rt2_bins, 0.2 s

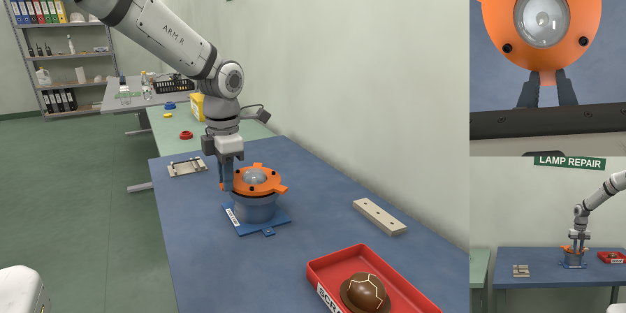R 550 199 106, -1 0 -100, -2 -100 0, 21. Camera 385 -311 419, 31 85 -42, 93 -36 -4

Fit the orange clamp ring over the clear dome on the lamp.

0 127 128 125 128 128 128 255
